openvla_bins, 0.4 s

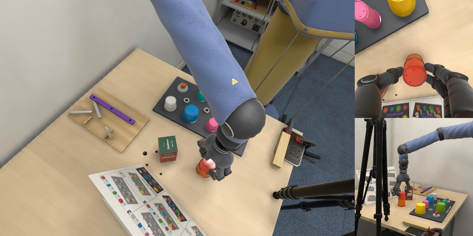R 119 165 700, -7 48 87, 51 77 -39, 47, tips 0 -35 176, 15 34 178, -15 35 178. Base. Camera 783, 7 -49 -87

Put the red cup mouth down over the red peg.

149 92 113 128 128 128 54 128 128 128 128 128 128 128 128 128 128 128 128
